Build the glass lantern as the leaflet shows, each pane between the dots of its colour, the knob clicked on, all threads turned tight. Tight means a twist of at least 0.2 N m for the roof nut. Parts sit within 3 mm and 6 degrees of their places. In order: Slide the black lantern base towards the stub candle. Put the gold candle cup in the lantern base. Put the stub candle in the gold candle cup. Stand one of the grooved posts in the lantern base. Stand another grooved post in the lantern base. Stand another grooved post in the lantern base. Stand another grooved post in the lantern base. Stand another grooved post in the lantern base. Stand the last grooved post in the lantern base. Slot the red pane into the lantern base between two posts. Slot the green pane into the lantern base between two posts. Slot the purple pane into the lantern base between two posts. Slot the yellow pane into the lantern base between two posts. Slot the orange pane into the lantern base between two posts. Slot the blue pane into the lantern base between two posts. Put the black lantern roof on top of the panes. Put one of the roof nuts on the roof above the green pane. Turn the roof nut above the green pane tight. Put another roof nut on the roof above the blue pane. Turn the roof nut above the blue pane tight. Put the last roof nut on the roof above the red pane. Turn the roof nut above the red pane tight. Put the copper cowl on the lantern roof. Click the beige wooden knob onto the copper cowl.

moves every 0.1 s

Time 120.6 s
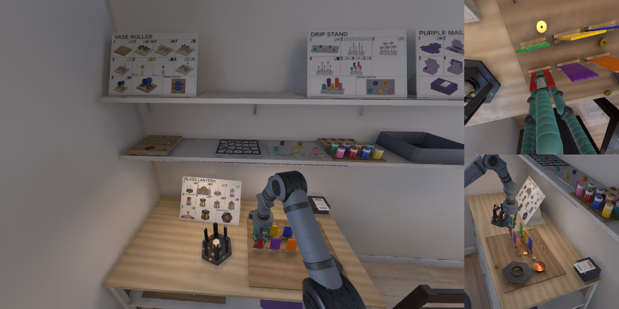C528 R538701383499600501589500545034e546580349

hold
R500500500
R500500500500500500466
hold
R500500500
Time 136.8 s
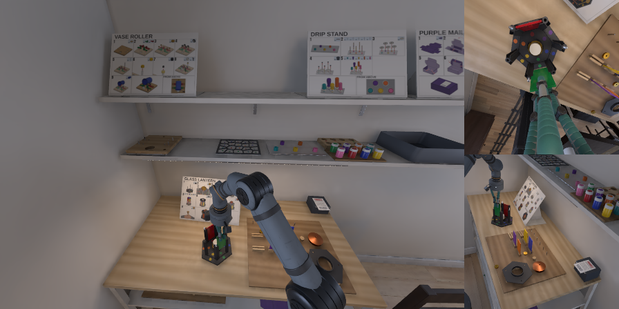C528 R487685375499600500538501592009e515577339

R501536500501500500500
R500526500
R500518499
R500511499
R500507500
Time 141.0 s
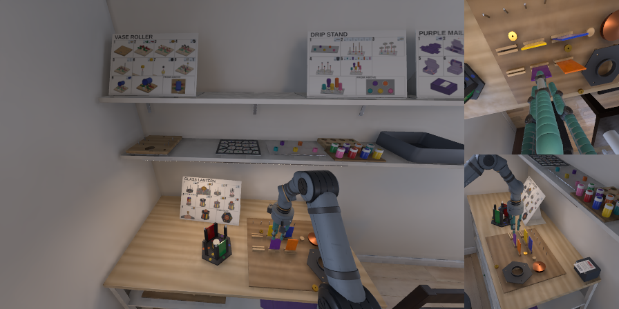C528 R560690382499600501589500545032e564574341

R500508499
R499517498
R499523499
R500523500
R500518499
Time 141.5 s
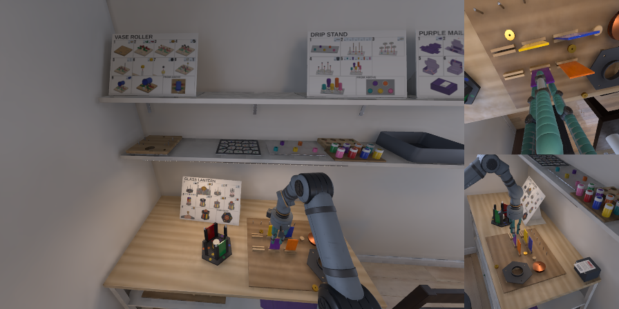C528 R560699382499600501589501545032e563579345

R500511499
R500505500
hold
R500500500
R500500500500500500468
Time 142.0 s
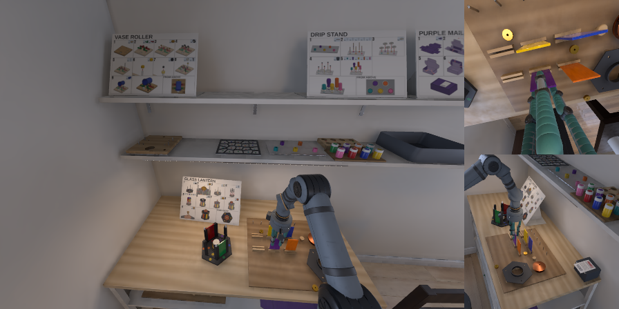C528 R560702382499600501589500545032e563581346

hold
hold
hold
hold
hold
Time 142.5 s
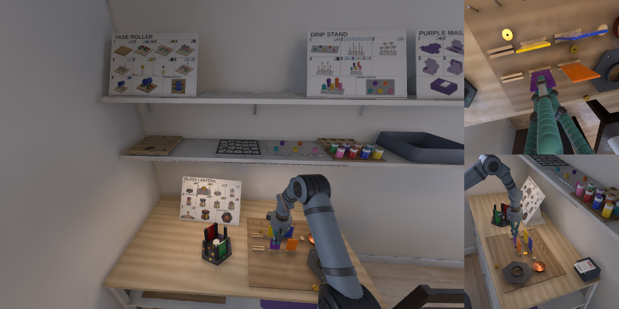C528 R560702382499600501589500545010e563581347

hold
hold
hold
hold
R500488499
R498477500
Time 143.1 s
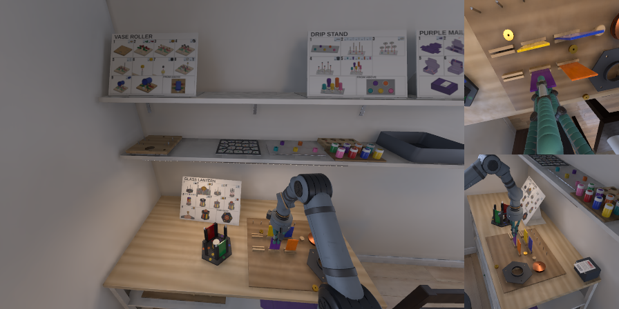C528 R560700381499600501589500545009e563580345

R485472503500502499500
R471471507500504499500
R460473511500505499500
R456476512499505500500
R455477512499505500500
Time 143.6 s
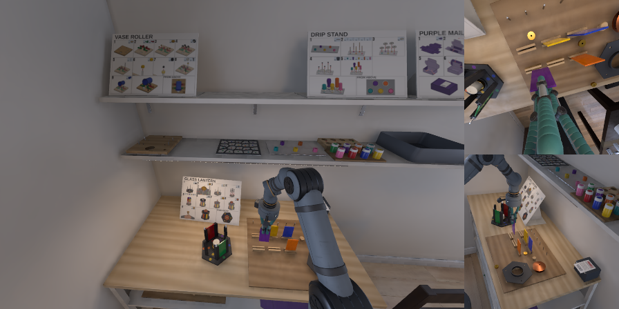C528 R542684386500600501593500538009e553573342

R455477512500506500500
R454478512501506500500
R454478512501506500500
R454478512500506500500
R455478511500505500500
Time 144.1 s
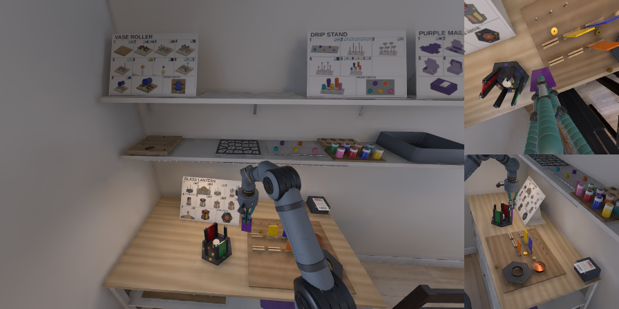C528 R517672392500600501596500527009e537572343

R454478512500505500500
R454479512501506500500
R453486512501506500500
R453492512501505500500
R457497511500504501500
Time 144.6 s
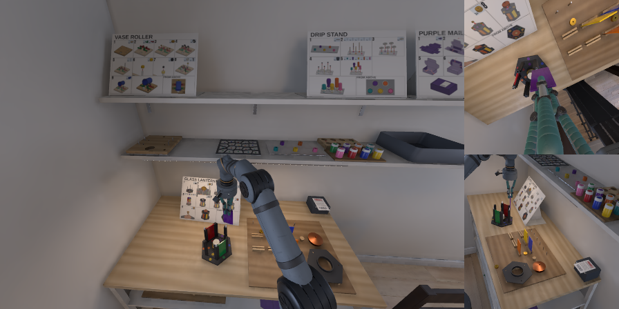C528 R491663399500600501599500517009e519578346

R464501509500504501500
R477507506501503500500
R488511504501502500500
R497511502
R500508501
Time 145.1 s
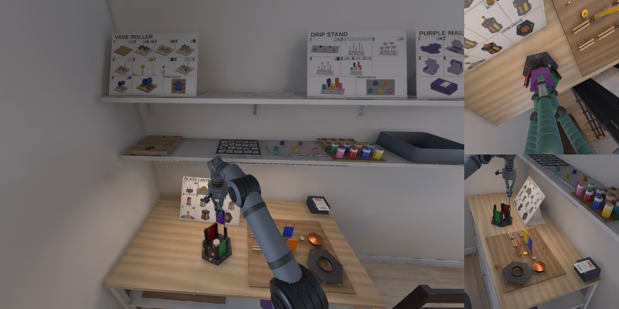C528 R483668401500600501599500513009e510585349

R500504500
hold
R500500500
hold
hold
hold
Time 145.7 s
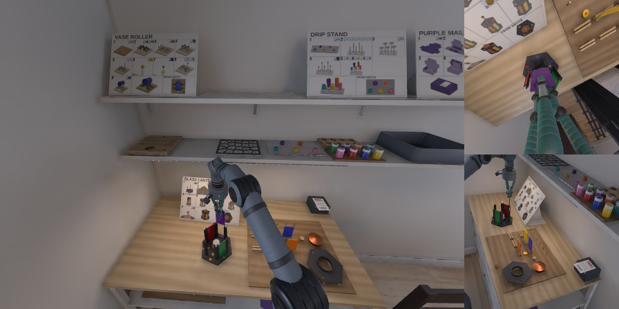C528 R483668401499600501599500513009e510586349

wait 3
R500501500
R500503500500501501500
R500504501
R501504501
R500504500
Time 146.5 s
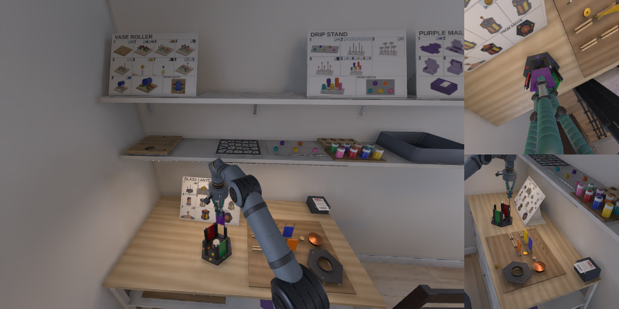C528 R483670401499600501599501512009e511586350

R500505500
R499504500
R500503500
R500502500
R500501500
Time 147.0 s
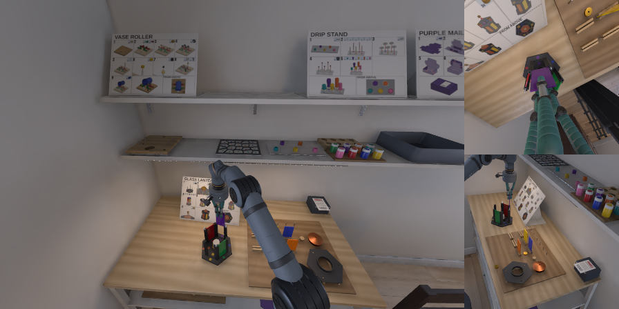C528 R483672401499600501599501512009e511587350

hold
hold
R500511500
R500523500
R500533500
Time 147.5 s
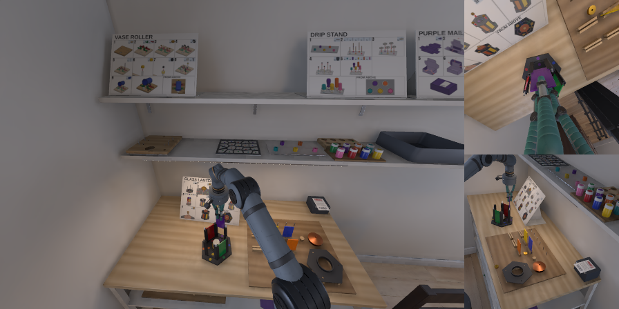C528 R483679401499600501599501512009e510589351

R500538500
R500539500
R500536500
R500527500
R500517500
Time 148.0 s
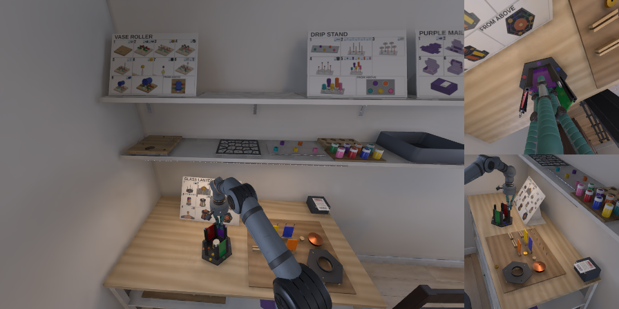C528 R482696401499600501599501512009e509598354

R500510500
R500508500
hold
R500501500
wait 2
R500501500500499500511
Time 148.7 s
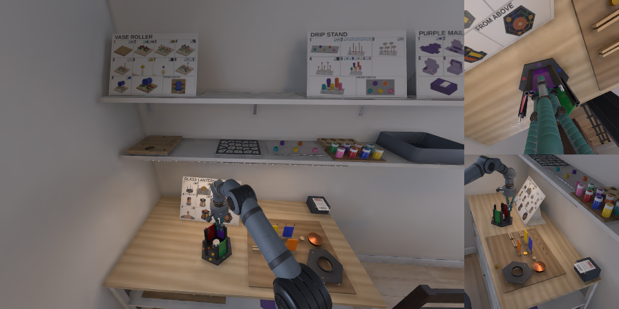C528 R482700402499600501599501512009e509600355

hold
R500501500500500500500
hold
hold
hold
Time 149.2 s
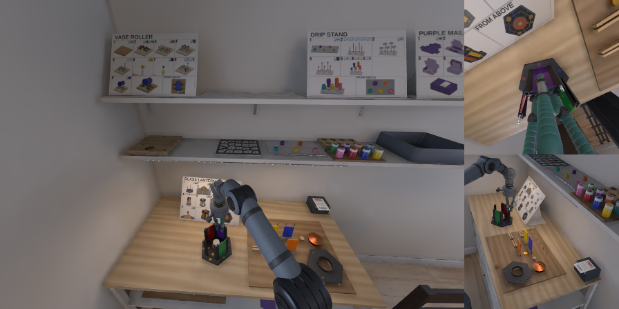C528 R482700401499600501599501513020e509601355

hold
hold
R500488500e504495497
R501474500500500500512
R505462500
R511459499500499500500
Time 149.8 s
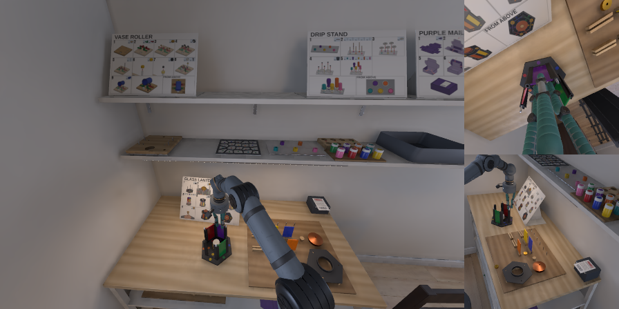C528 R483690402498600502599501513024e511595353

R528473500500496500500
R546491500499494500500
R556502501499494500500
R555504501499494500500
R554504500499493499500
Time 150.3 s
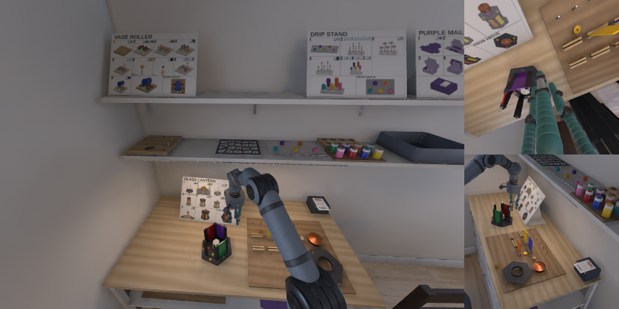C528 R506684402498600502597501522032e527585352

R553505499500493499500
R554506500500494500500
R555506500499494500500
R554506500499493499500
R552506500500493499500
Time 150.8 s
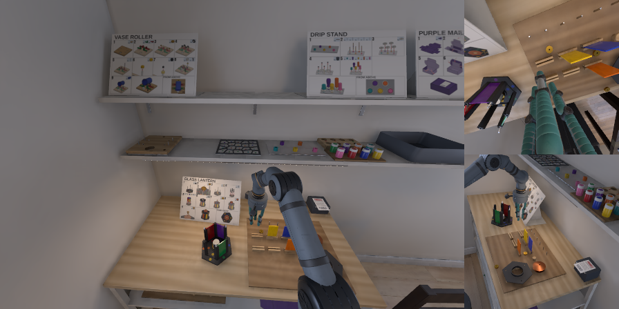C528 R533687402499600501594501534032e546583352

R550506500500494500500
R545505500500495500500
R538504500500496500500
R529503500500497499500
R518502500500498499500
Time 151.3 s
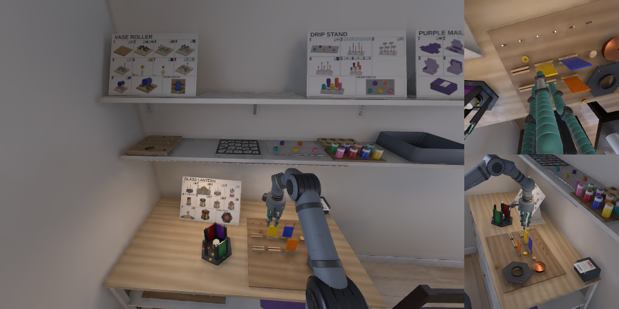C528 R557689402499600501590501543032e560584352

R510501501500498500500
R505501501
hold
R500500500
hold
hold
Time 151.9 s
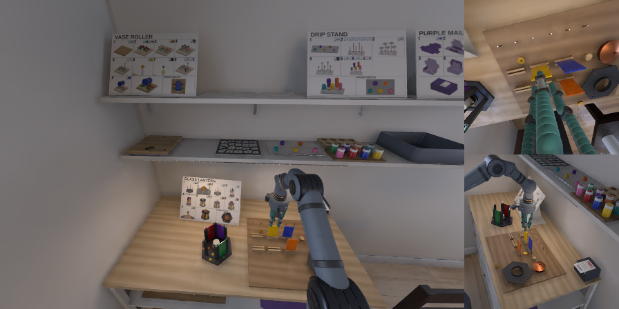C528 R561690402499600501589500545032e562585352

R501508500
R501517499
R500523499
R499523499
R500518499
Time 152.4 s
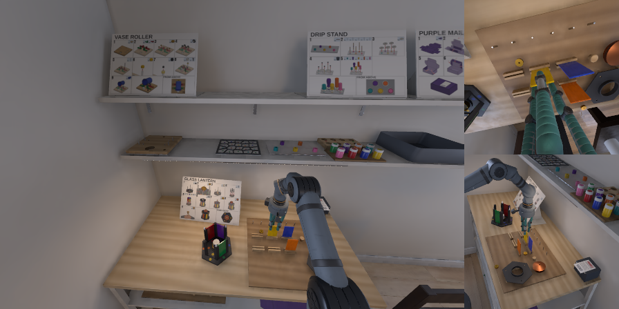C528 R561697402499600501589501545032e562590355

R500512500
R500506500
hold
hold
R500500500500500500468
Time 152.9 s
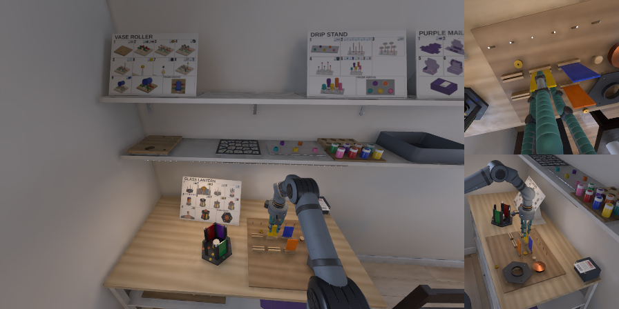C528 R561702402499600501589500545032e562592356

hold
hold
hold
hold
hold
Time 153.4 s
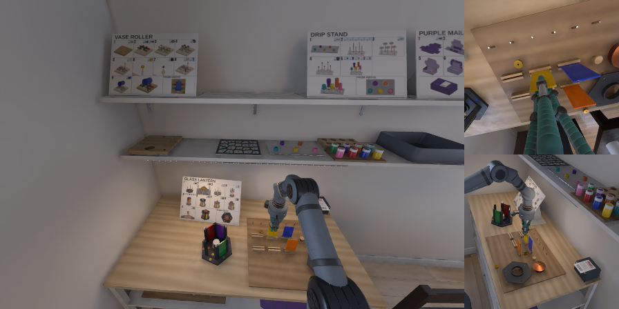C528 R561702402499600501589500545010e562592356

hold
hold
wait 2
R500488499
R498476499
R485471495500501500500
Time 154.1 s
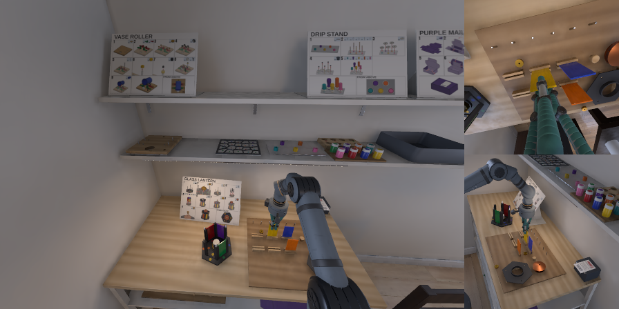C528 R561697401499600501589500545009e562588354

R469473490500503499500e482480487
R458475488500504499500
R455477486499505500500
R453479486499505500500
R454479486499505500500
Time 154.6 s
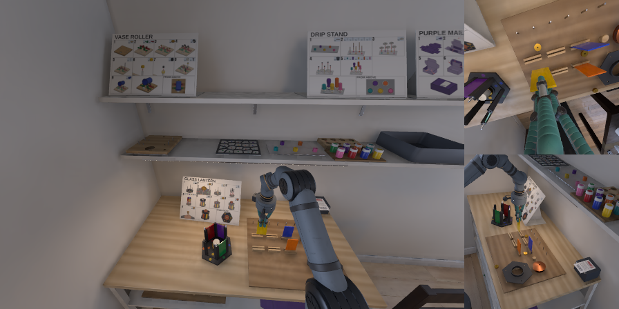C528 R542685396500600502592500539009e549577347

R453479485499505500500
R453479485500505500500
R454480485500505500500
R453479486499505500500
R453481486499505500500
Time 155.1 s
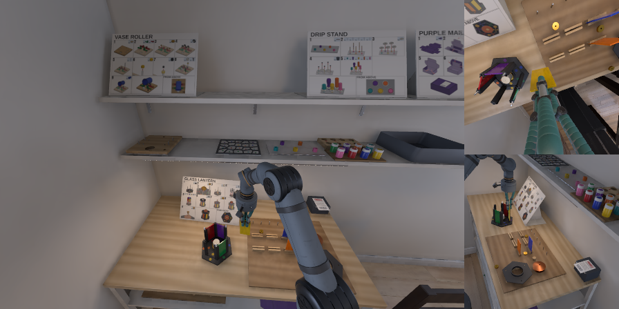C528 R514672387500600501596500529009e535570339

R452482486500505500500
R452485485500505500500
R451487485500505501500
R451491485500505501500
R453494485500505500500
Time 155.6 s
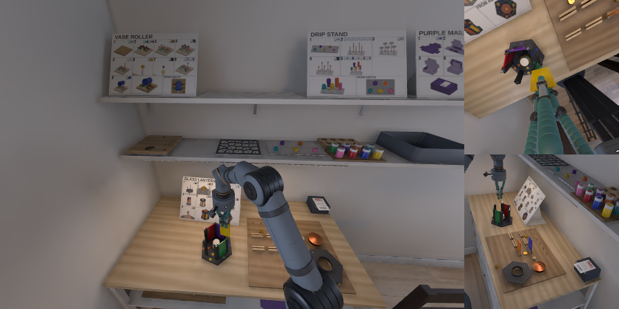C528 R488664379499600501598500519009e519568334

R457497487500504500500
R463500489500503500500
R475506493500503501500
R487511496
R496512498500501501500
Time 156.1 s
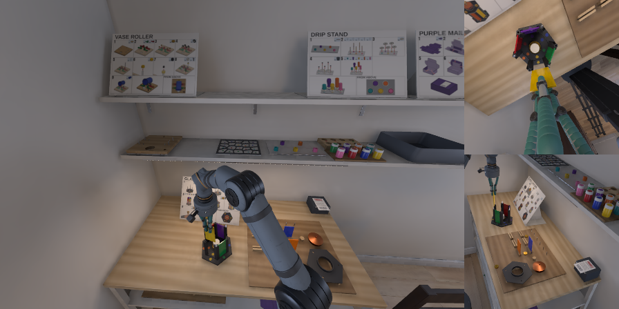C528 R471666373500600501599500513009e508571333

R500509499
hold
R500501500
hold
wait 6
R500501500
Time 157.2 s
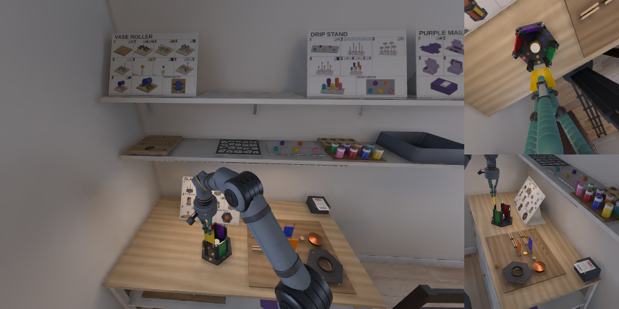C528 R471669373499600501599501513009e508572333

R500503500500500501500
R500504499
R500504499500500501500
R500504500
R500504500
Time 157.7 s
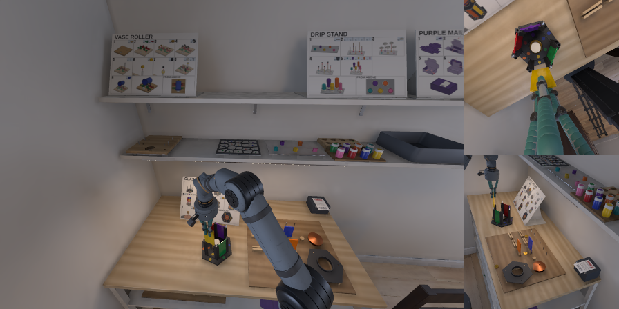C528 R471671373498600501599502513009e508572334

R500504500
R500503500
R500502500
hold
hold
hold
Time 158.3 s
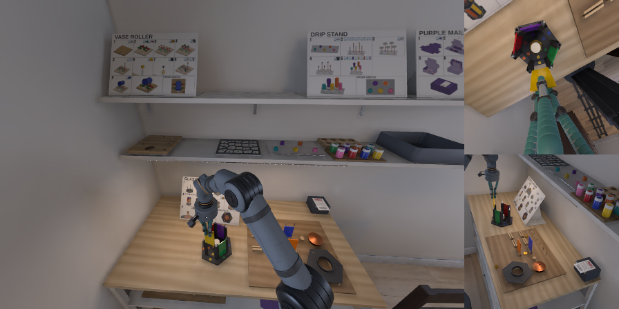C528 R471672373498600501599502513009e508573334

R500511500
R500523500
R500533500
R500538500
R500539500
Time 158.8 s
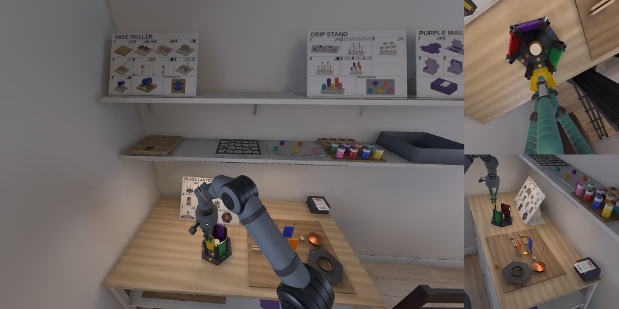C528 R471685373498600501599502513009e505579337

R500536500
R500527500
R500518500
R501511500
R501507499
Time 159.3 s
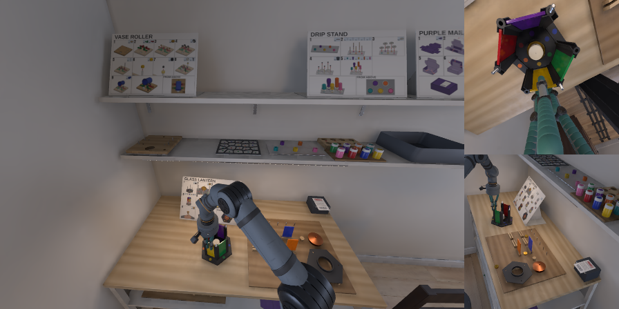C528 R471699373498600501599502513009e502587341

R500503500
hold
hold
hold
R500501500500500500511
hold
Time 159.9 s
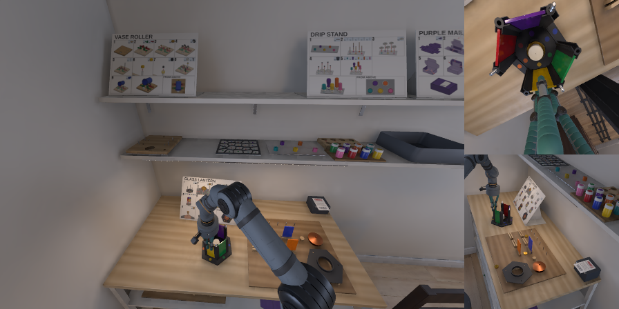C528 R471700373498600501599502513010e502587341

hold
R500500500
hold
hold
hold
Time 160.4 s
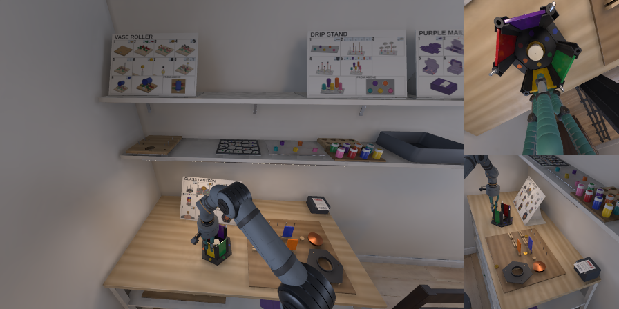C528 R471700373498600501599502513020e502587341

hold
R500488500e506495496
R501475500500500500512
R503462500
R509459500500499500500
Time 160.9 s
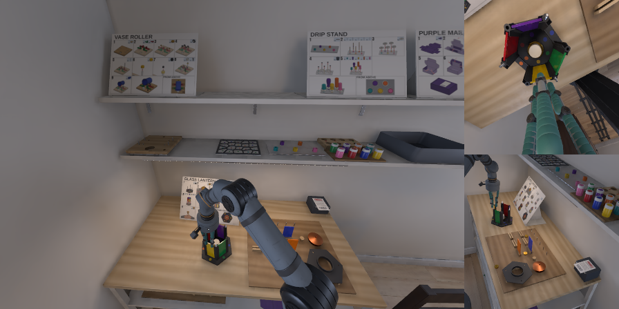C528 R472688373497600502599502513028e505582338

R526473502500497500500
R545490503500496500500
R555500504499496500500
R554502504499496499500
R552503503499495499500
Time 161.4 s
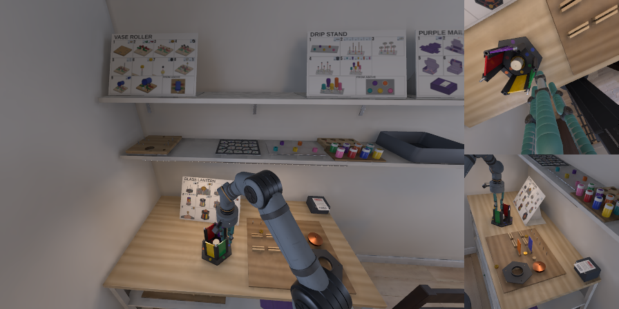C528 R496684375498600502598502520032e521573337

R552504503500495499500
R554504503500496499500
R554503503499496500500
R553504503499495500500
R553504504500495499500
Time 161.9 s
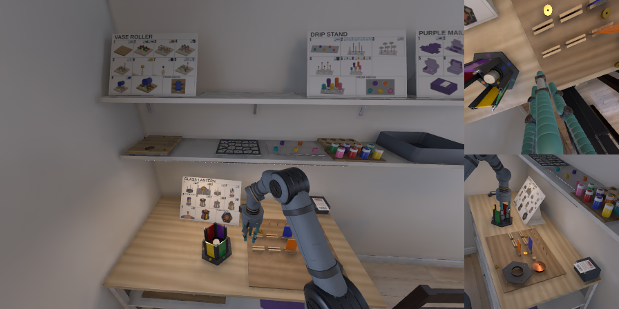C528 R526686377498600501596502529032e540571338

R553504504500496499500
R552503503500496499500
R553504504500496500500
R553504503500495500500
R554504503500495499500
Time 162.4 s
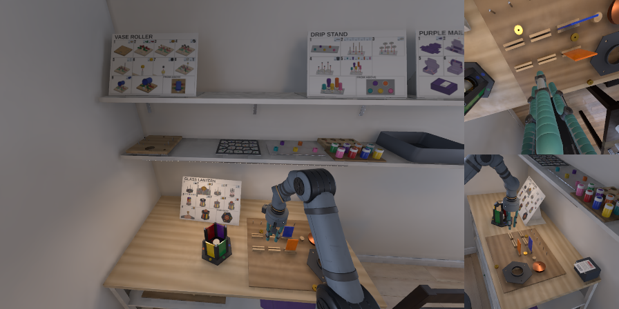C528 R555688379498600501593501538032e559571339

R552504503500496499500
R548503503500496499500
R544503503500496499500
R536503503500497500500
R528502502500498500500
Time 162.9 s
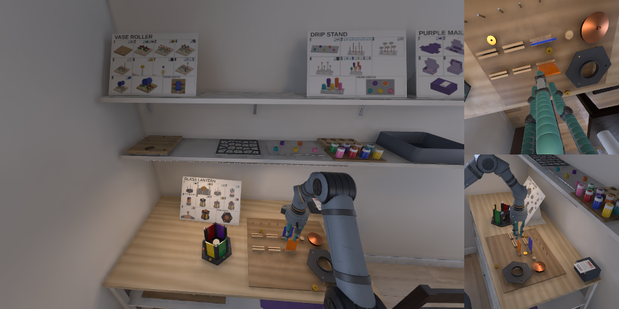C528 R578690380499600501590501544032e574574339

R519501502
R511501501501499499500
R504501500
R501500500
hold
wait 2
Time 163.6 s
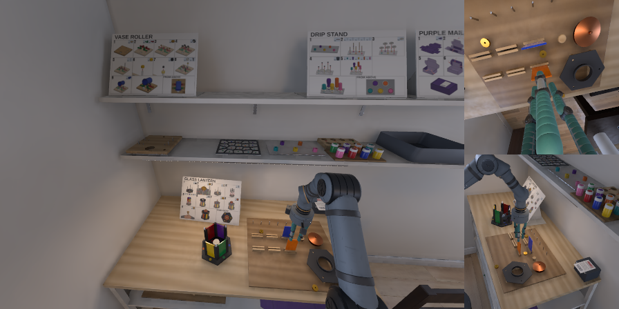C528 R583690381499600502589500545032e578575339

R501508498
R501517497
R501523499
R501523501
R500518501
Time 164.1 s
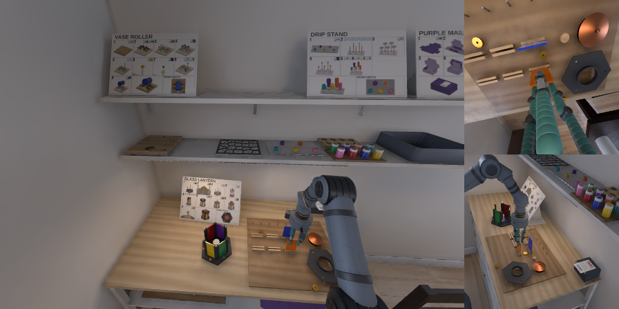C528 R583699380499600501589500545032e579580343

R500512501
R500505501500500500500
R500501500
hold
R500500500500500500468
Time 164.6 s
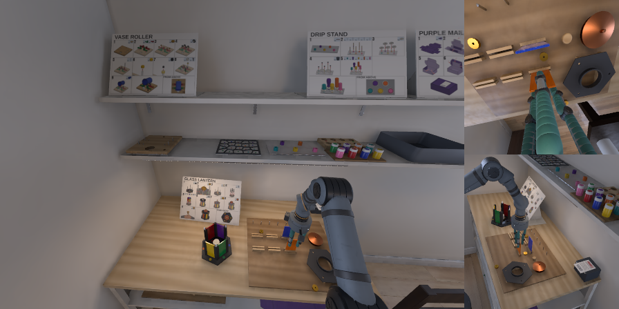C528 R583702381499600501589500545032e579582344

hold
hold
hold
hold
hold
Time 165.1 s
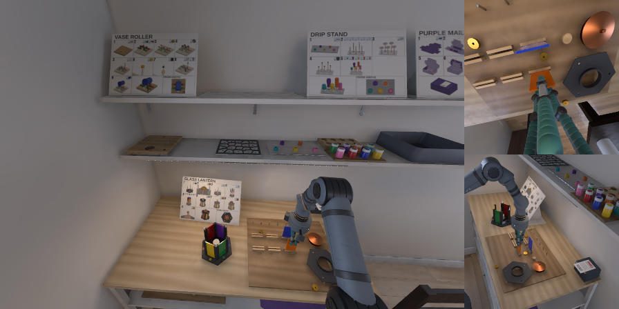C528 R583702381499600501589500545010e579582344

hold
R500500500
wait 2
R500488500
R497476500500501500500
R483472500500506500500
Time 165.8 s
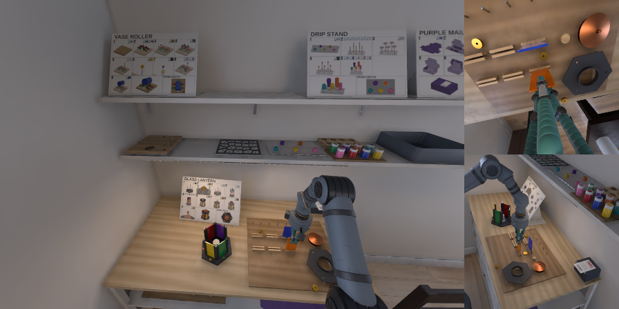C528 R582697380499600501590500544009e578579342

R466476501500511500500e479485491
R453480503499514499500
R449482503499516500500
R448483502500517500500
R449483502500517500500
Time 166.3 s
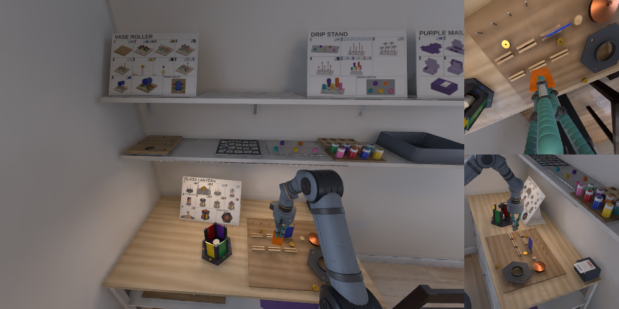C528 R559686381500600501598500519009e563571339

R449483502500517500500
R448484503500517501500
R449484503500516501500
R450483503500516500500
R449483503500517500500
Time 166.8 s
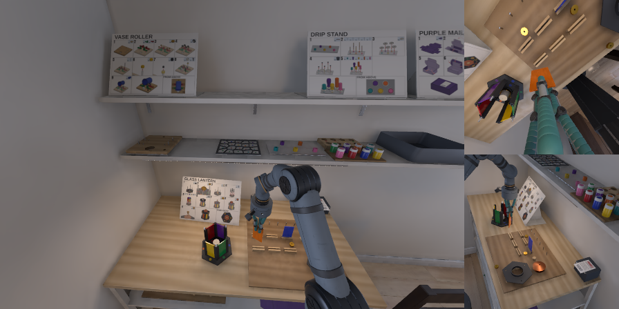C528 R531676383500600501599501488009e545568337

R448484503500517500500
R448485502500517500500
R449485502500516500500
R449487503500516501500
R447490503501517501500
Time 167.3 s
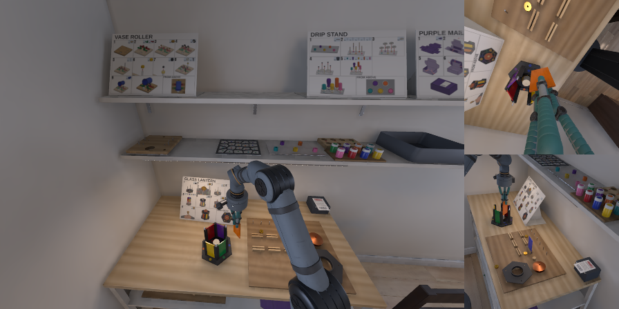C528 R506669384500600501592501460009e528569338

R447493503501516500500
R447493502500516500500
R447493502500516500500
R448494502501516500500
R453496502501514500500
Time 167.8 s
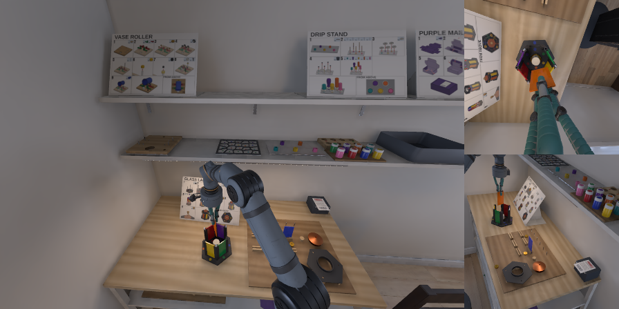C528 R474664385500600500573500431009e507575339

R461498502501512500500
R474504502501510501500
R487511501501507501500
R496511501
R499508500500501500500
